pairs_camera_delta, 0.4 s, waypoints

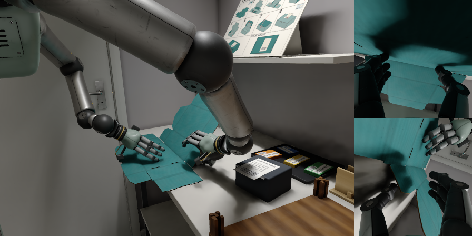R 71 122 874, -47 23 85, -58 -81 -10, 69, tips 0 -44 145, 23 43 147, 0 43 147, -23 43 147. L -96 137 979, 80 48 36, -37 -9 93, 100, tips 0 60 145, 23 -58 146, 0 -58 146, -23 -58 146. Base. Camera 1186, -6 -96 -26

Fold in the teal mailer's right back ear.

R: position x=-16 y=-12 z=-8 rotation rx=-3.6 ry=+3.6 rz=+3.0 thumb thumb_x=+0 thumb_y=+0 thumb_z=+0 index index_x=+0 index_y=+0 index_z=+0 middle middle_x=+0 middle_y=+0 middle_z=+0 ring ring_x=+0 ring_y=+0 ring_z=+0 | L: position x=-1 y=+12 z=+3 rotation rx=+0.7 ry=-0.2 rz=+1.6 grip=-14 thumb thumb_x=+0 thumb_y=-6 thumb_z=+1 index index_x=+0 index_y=+12 index_z=+2 middle middle_x=+0 middle_y=+0 middle_z=+0 ring ring_x=+0 ring_y=+0 ring_z=+0 | base forward=+0 left=+1 turn_left=+0.0
